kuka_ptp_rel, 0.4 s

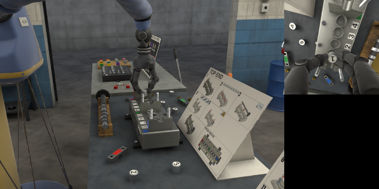R joints 103 35 -115 112 -70 3 -28, 703 -152 141, 1 1 -100, -97 -23 -1, 19, tips 0 -21 176, 15 18 177, -15 24 178. Torso joints 744. Base. Camera 561 -1335 513, 10 94 -31, 99 -11 -2

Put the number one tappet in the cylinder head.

PTP_REL {A1 -0.77, A2 -0.24, A3 -0.26, A4 -0.37, A5 0.24, A6 -0.67, A7 -0.15}
GRIP(3.9)
